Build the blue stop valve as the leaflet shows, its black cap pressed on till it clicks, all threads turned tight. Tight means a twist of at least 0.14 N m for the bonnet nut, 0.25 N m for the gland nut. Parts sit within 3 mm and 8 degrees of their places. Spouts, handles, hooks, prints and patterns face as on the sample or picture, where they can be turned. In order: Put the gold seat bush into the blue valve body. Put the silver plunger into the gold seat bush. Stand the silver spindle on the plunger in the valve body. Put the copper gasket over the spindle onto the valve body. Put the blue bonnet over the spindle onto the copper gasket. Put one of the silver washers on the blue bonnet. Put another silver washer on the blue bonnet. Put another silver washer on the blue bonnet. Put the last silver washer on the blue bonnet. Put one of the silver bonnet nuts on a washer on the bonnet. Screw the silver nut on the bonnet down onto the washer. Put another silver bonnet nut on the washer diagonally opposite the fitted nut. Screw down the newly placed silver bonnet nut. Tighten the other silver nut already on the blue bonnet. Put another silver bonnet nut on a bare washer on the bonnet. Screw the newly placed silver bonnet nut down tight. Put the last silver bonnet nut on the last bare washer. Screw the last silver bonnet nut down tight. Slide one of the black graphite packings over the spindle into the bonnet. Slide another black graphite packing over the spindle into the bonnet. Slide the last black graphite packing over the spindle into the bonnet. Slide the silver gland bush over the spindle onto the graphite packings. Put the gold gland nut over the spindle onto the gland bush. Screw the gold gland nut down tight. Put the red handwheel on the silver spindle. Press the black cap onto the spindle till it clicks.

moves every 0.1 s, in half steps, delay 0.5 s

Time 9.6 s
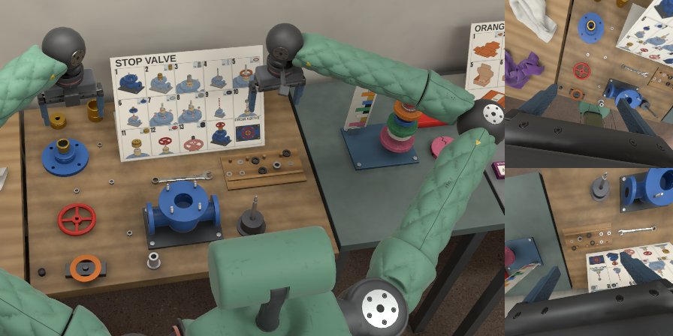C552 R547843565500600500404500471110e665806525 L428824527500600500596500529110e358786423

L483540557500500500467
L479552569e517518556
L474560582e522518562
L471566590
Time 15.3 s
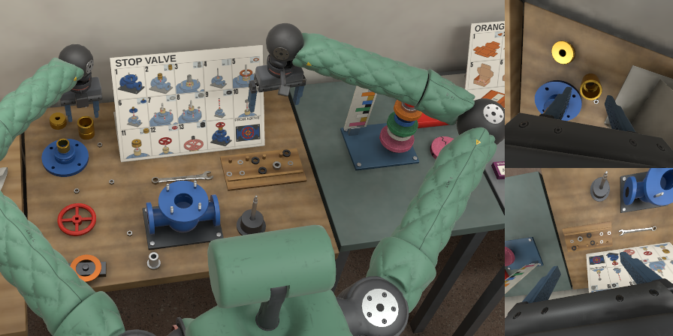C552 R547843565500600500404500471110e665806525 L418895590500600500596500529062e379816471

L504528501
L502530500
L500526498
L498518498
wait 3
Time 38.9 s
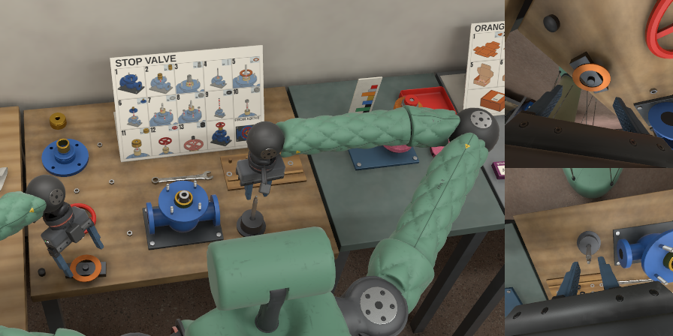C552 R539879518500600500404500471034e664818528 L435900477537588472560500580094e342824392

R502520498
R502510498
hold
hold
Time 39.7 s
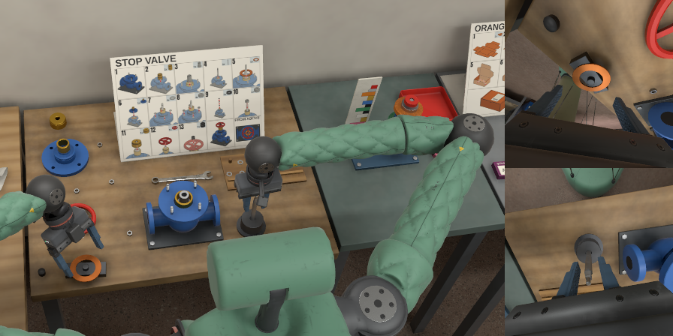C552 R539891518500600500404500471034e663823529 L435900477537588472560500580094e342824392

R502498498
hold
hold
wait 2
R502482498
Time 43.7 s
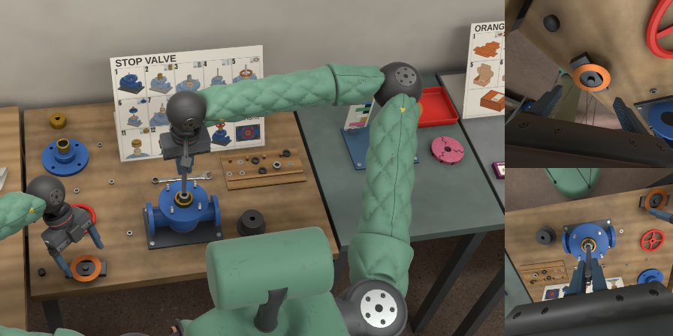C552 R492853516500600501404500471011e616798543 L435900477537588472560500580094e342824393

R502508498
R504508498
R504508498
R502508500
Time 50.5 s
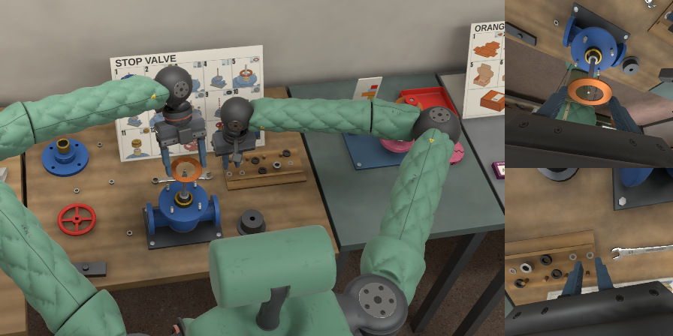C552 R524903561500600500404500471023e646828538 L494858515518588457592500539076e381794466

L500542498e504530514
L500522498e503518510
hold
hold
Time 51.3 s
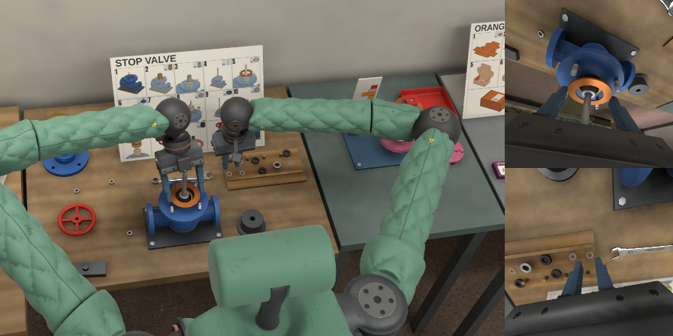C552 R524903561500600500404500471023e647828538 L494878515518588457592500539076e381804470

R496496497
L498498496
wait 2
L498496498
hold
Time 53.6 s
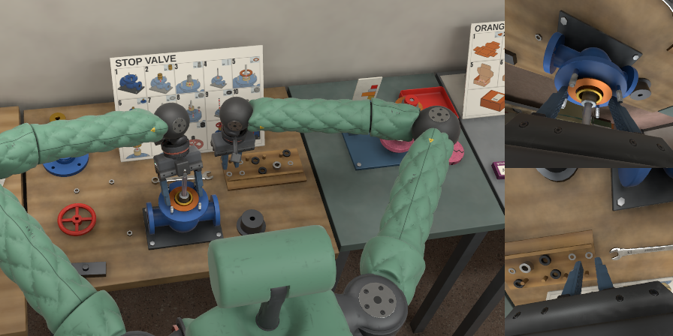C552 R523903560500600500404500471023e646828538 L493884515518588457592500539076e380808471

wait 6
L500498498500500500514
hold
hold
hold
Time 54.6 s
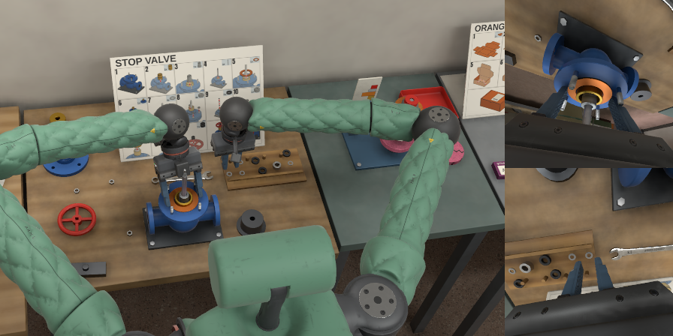C552 R523903560500600500404500471023e646828538 L493884516518588457592500539076e380808470

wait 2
L499476496
L499450496
L500418498e503468494
L500396498e505456491
L500382498e507450489
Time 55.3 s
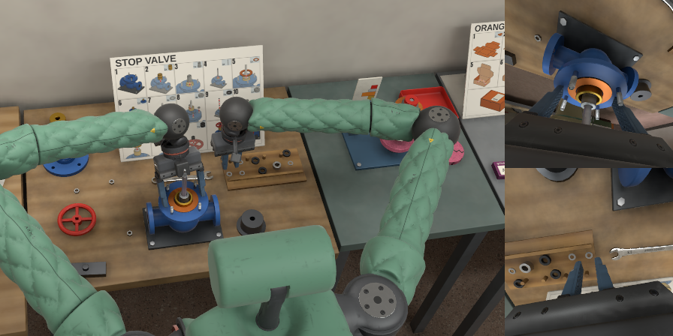C552 R523903560500600500404500471023e646828538 L493884516518588457592500539090e380808471

L498384498e504454487
L488398504502500502500
L477426511506500501500
L458464521508500503500
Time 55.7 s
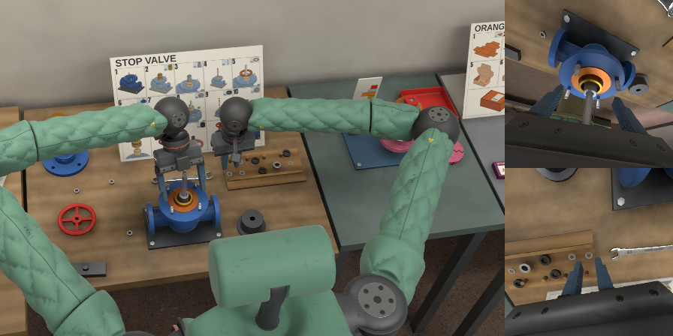C552 R523903560500600500404500471023e646828538 L493872516518588457592500539090e380801468

L442494532511500505462e486504486
L427520542511500505500e482516486
L412530550511500505500e476524483
L402540555513500504500e474532483
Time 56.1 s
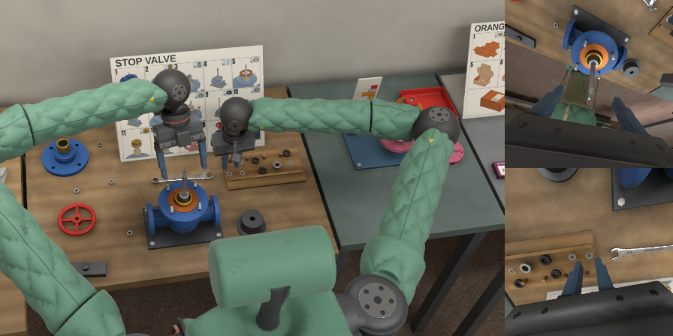C552 R523903560500600500404500471023e646828538 L491849517518589459592500539090e380792464

L393546562515500506500e474534483
R500498498 L389550565517500508500e476536485
L389550565517500508500e478534485
L390548567517500508500e483534490
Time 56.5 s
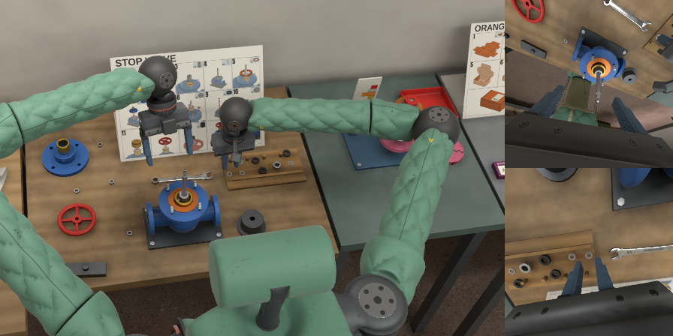C552 R523903560500600500404500471023e646828538 L477851525515593465592500539062e375793459

L390548567517500508500e485534492
L390548567519500508500e487532496
L391548564517500508500e490532497
L395548562515500508500e495534505
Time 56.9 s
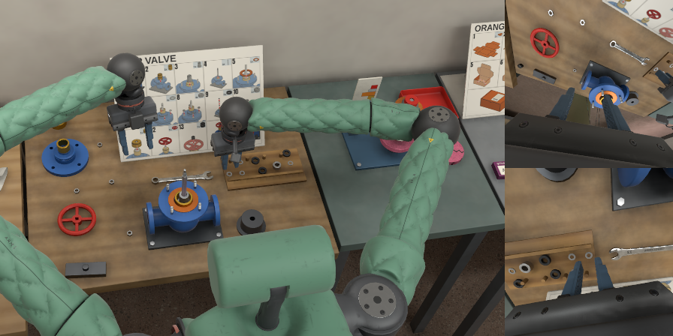C552 R523903560500600500404500471023e646828538 L457860537511596474592500539052e369799453

L401550559513500506500e500536512
L418544553513502506500
L429544543513500506500
L450540531513500506500
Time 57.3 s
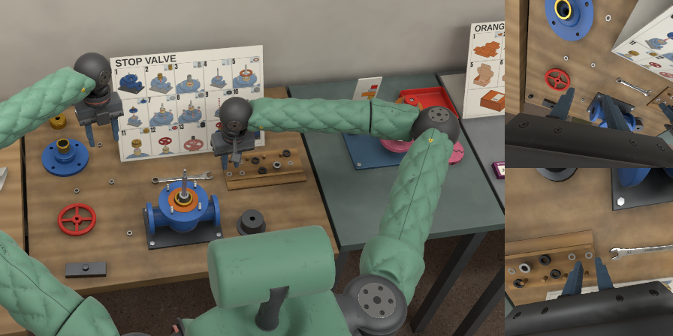C552 R523903560500600500404500471023e646828538 L434871551507599485592499539052e365804450

L464538521511500505500
L483532512
L495524505504500501500
L502512500
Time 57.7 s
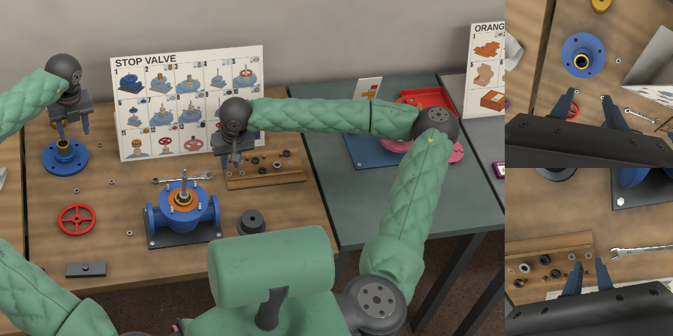C552 R523903560500600500404500471023e646828538 L414881563503600494592500539052e363810449

L502502498
hold
hold
hold
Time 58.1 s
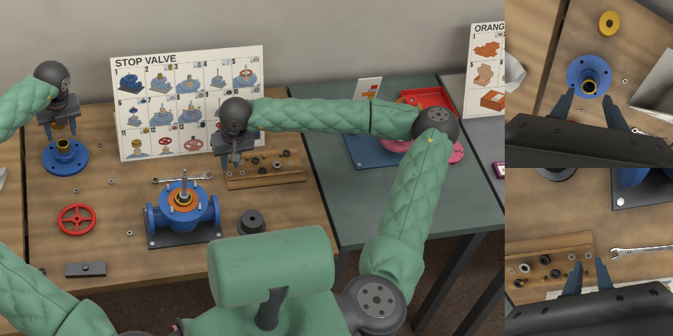C552 R523903560500600500404500471023e646828538 L408889567500600499592500539052e363813449

hold
L504496499
hold
hold
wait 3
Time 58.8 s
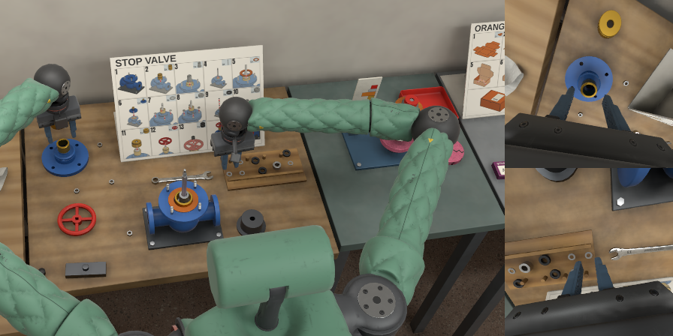C552 R523903560500600500404500471023e646828538 L408890567500600500592500539052e363814449

hold
L500508498
L500522498
L500532498e508518517
L500532498e511514521
L500526498e511514521
L502520498e508520517
L502510498
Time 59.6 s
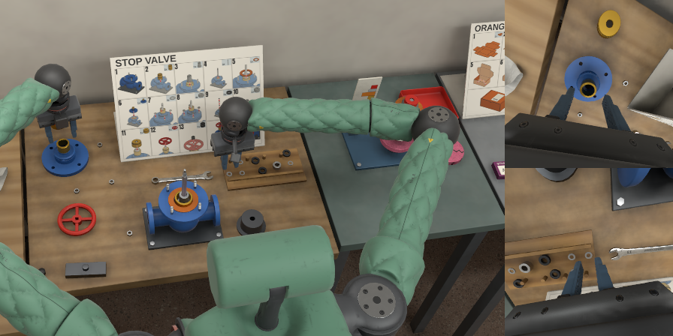C552 R523903560500600500404500471023e646828538 L408892567500600500592500539052e363815450

L502502498
hold
hold
L502496498500500500460
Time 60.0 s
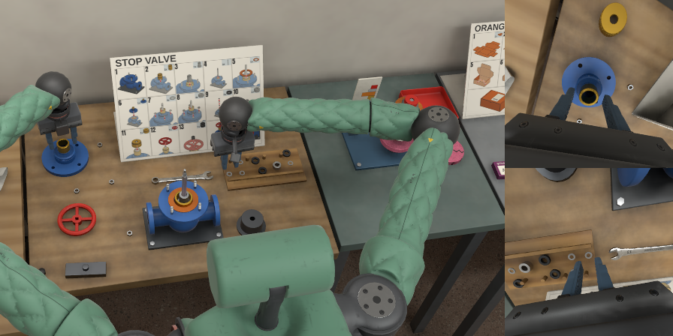C552 R523903560500600500404500471023e646828538 L408899567500600500592500539052e363816450

L502496498500500500460
L502496498500500500460
L500496498500500500460
L502496498500500500466
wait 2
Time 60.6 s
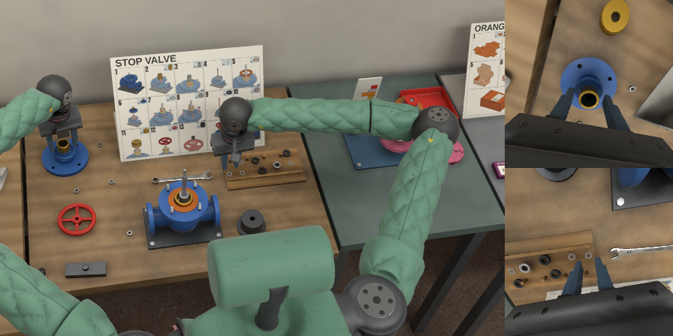C552 R523903560500600500404500471023e646828538 L408900567500600500592500539052e363817450

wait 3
L500478498
L500458498
L502426500
L504396499
L508380497e511460507
L515378492e513456506
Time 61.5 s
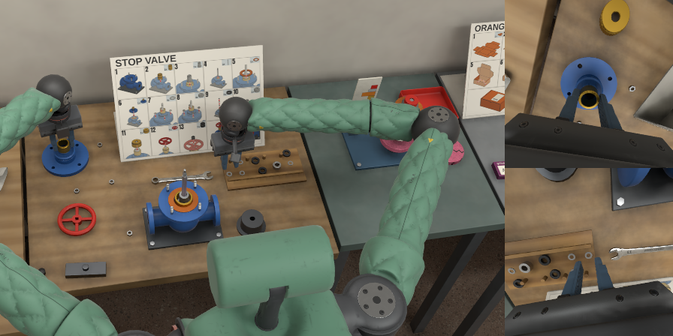C552 R523903560500600500404500471023e646828538 L408900567500600500592500539034e363817450

L526380487e513456504
L540386479e513460504
L554396469e513462504
L569406459e513466504
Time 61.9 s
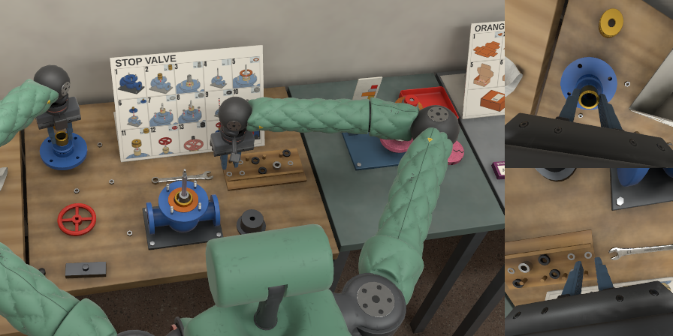C552 R523903560500600500404500471023e646828538 L407886567500600500592500539034e363811448

L584418449e513468504
L596430443e515470508
L605442438500502500500e518470512
L611448435e520470516
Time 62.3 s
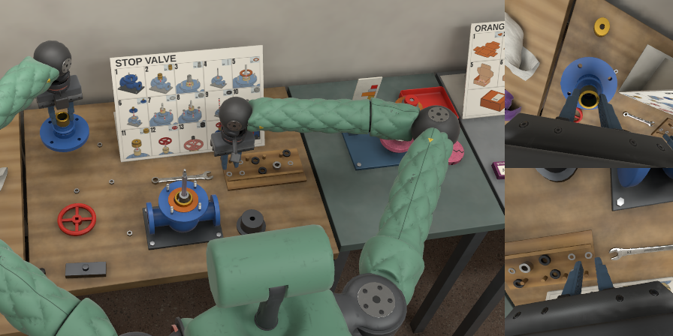C552 R523903560500600500404500471023e646828538 L413864563500600500592500539034e363801446

L614450433e523470519
L616450433e527468523
L620448430e532464526
L616448431e534464528
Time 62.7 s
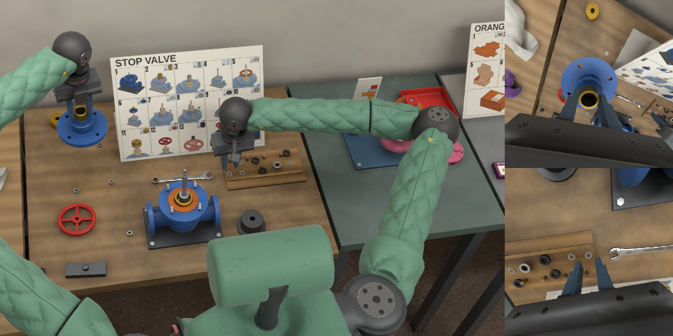C552 R523903560500600500404500471023e646828538 L433849551500600500592500539034e365794444

L610450433e536464530
L608454434e540462531
L599460441502502500500e540466531
L588466446e538472531
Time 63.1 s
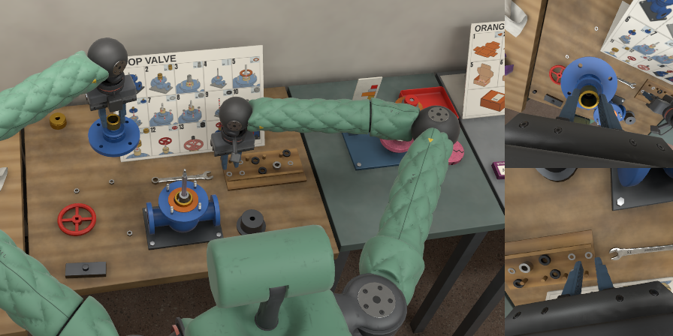C552 R523903560500600500404500471023e646828538 L454842540500600500592500538034e369786446

L573474454e536476530
L558484464e530484526
L543500472e523496525
L528510482e515506522
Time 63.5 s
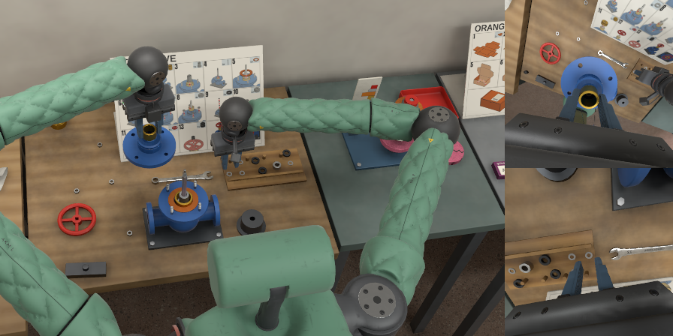C552 R523903560500600500404500471023e646828538 L478833525500600500592500538034e376777450

L513516490e508512517
L503514494e504514514
L498504496e501512510
Le501508508
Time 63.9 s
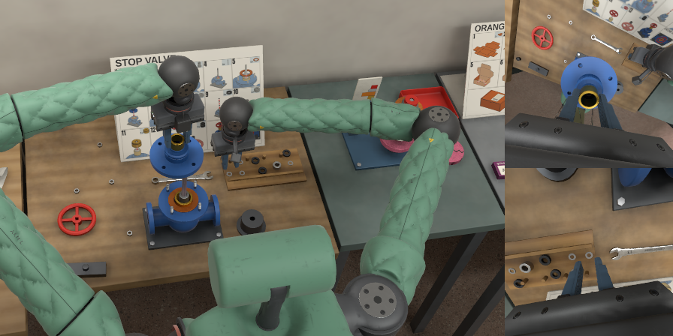C552 R523903560500600500404500471023e646828539 L490831518500600500593500538034e382773454

hold
hold
L500492498
hold
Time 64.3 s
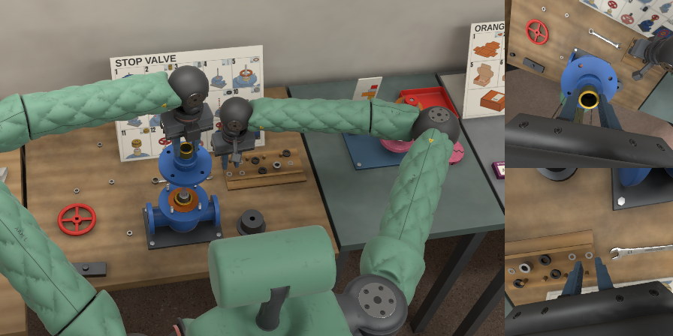C552 R523903561500600500404500471023e646828538 L493836516500600500593500538034e382774456

L498494496
hold
hold
hold
hold
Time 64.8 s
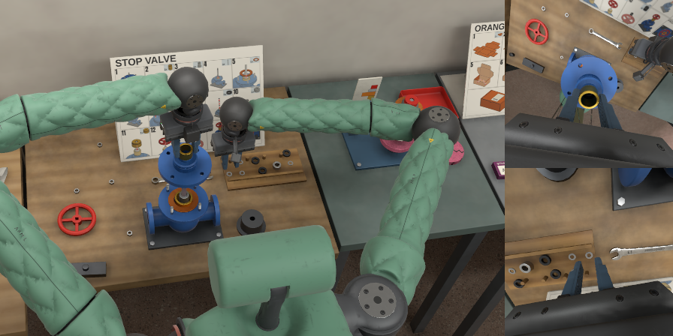C552 R523903560500600500404500471023e646828538 L493836517500600500593500538034e382774456

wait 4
L499488496
hold
hold
hold
L499506496
L499522496
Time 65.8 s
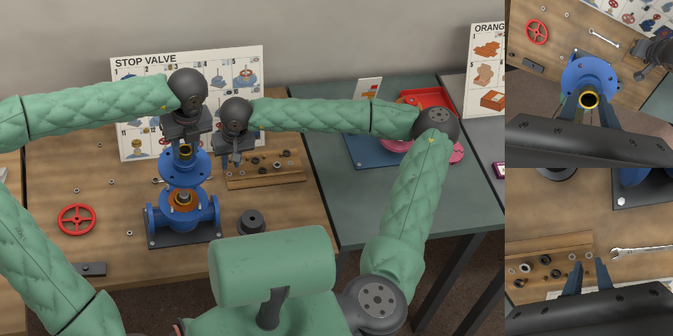C552 R523903561500600500404500471023e646828538 L492836516500600500593500538034e382774456

L499534494e500522516
L499534494e500520514
L499532494e502522516
L499528496e502522516
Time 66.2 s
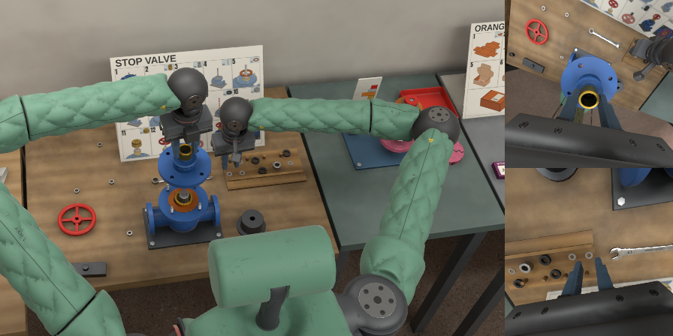C552 R523903560500600500404500471023e646828538 L493836516500600500593500538034e382775456

L500524498e502520516
L499522496e502520514
L499522496e502522514
L499524496e502522514
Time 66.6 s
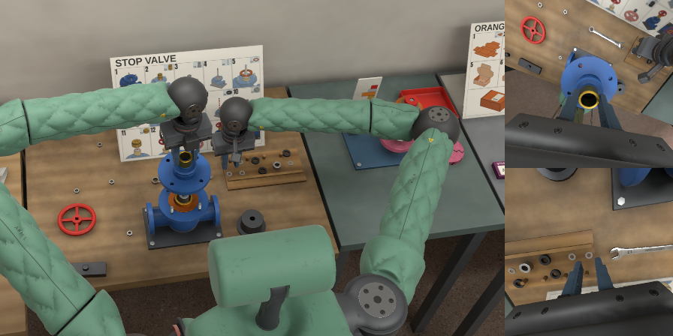C552 R523903561500600500404500471023e646828538 L493845516500600500593500538034e381778458

L500526498e502522516
L499528496e504522516
L498524498e502522514
L498518496e502520512
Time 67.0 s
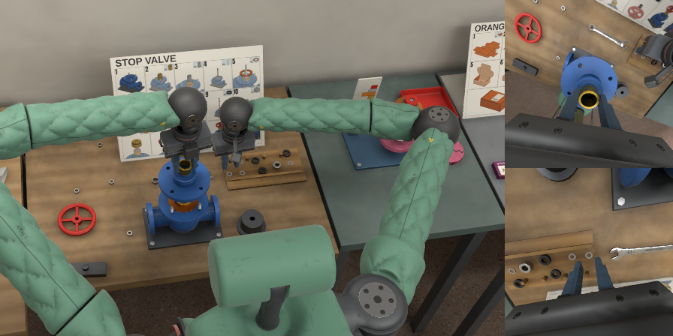C552 R523903560500600500404500471023e646828538 L493853516500600500593500538034e381781459

L499506496e503514510
Le503510508
hold
hold
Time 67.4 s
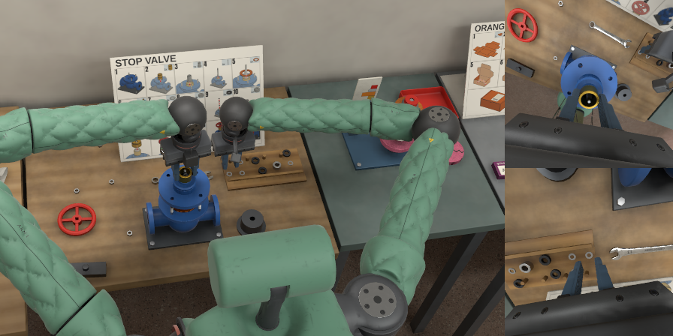C552 R523903561500600500404500471023e646828538 L493859516500600500593500538034e381784461

hold
L498494498
L498498498
L499502496
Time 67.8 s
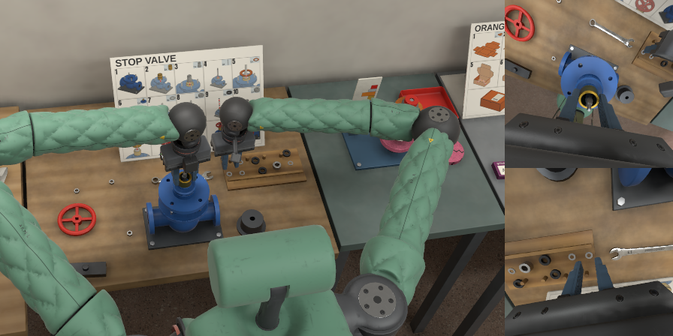C552 R523903561500600500404500471023e646828538 L493862516500600500593500538034e381785462

L499502496
L499502496
L500502498
L500502498e503510508
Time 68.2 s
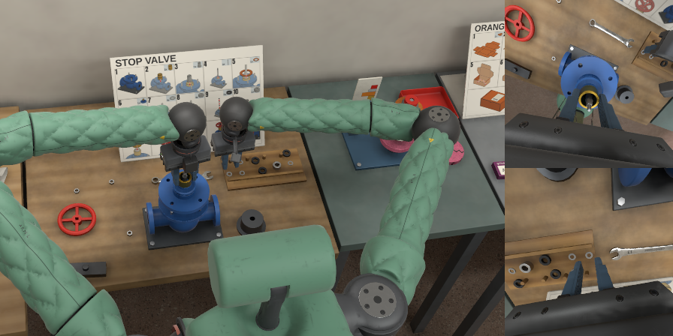C552 R523903561500600500404500471023e646828538 L493863516500600500593500538034e381786462

L500502498e503510508
L499502496e503510508
L499502496e503510508
L498502498e503512508
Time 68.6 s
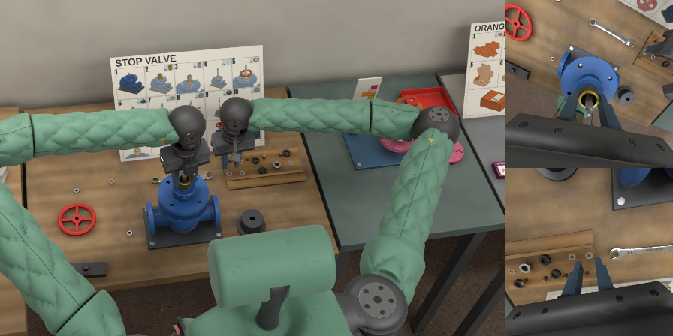C552 R523903560500600500404500471023e646828538 L493865516500600500593500538034e381787463

L498502498e501512506
L500502498e503512508
L499500496e503510508
L499496496e503510508
